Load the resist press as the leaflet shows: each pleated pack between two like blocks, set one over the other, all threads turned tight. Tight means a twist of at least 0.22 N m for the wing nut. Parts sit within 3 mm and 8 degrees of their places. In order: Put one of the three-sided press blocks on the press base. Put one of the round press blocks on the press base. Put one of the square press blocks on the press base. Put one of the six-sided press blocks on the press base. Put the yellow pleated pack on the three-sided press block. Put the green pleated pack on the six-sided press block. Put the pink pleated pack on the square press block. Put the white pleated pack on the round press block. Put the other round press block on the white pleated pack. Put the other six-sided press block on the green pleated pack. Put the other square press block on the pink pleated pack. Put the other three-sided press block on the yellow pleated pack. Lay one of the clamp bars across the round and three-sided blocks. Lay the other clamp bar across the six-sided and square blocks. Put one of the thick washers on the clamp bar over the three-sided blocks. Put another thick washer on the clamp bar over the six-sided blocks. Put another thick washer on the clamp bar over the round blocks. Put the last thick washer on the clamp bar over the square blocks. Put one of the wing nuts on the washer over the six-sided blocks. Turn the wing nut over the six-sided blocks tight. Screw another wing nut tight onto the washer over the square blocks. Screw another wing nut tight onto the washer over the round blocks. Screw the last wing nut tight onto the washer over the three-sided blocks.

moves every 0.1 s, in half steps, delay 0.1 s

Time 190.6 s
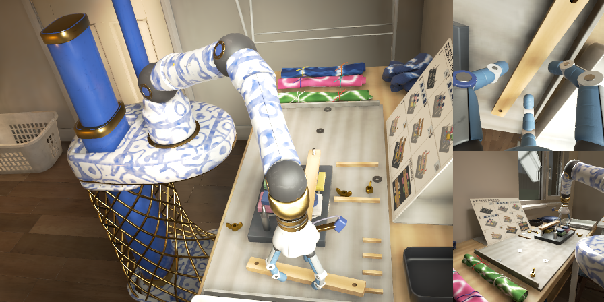C536 R508697402504600500458501409065t500459646i535520647m465520646e489604475

R500508500
hold
hold
hold
Rt500505500i495497500m505497500
Rt500511500i490494500m509494500
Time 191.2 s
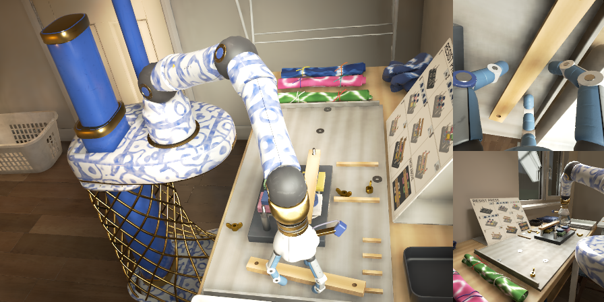C536 R508699402504600500458501409065t500459646i535520647m465520646e489604475

Rt500512500i490494500m510494500
Rt500512500i490494500m510494500
Rt500511500i490494500m510494500
Rt500502499i497498499m503498499
Rt500506497i493494496m507495496
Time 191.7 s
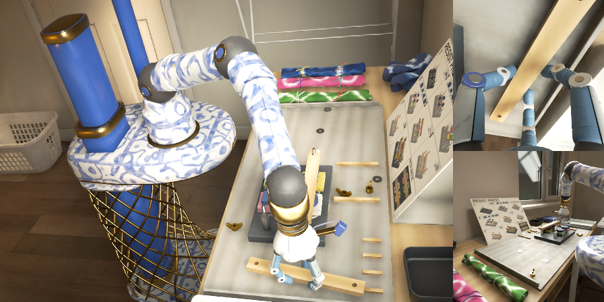C536 R508699402504600500458501409038t500472648i522514648m477514647e489604475

Rt500512494i488490492m512491493
R500496500m511491494
R500492500t500515495i487491494m512491494
R500486500
R500478500i492491496
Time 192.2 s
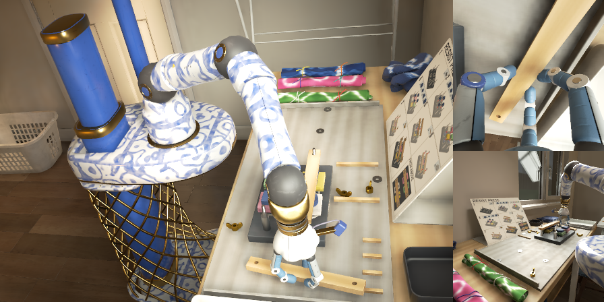C536 R508698402504600500458501409028t500472647i514513643m485513643e489603476

R499466504500496500500m506492496
R498454509500492500500e501476516
R497438526501480502500
R494424554501458502500
R492422581502436501500
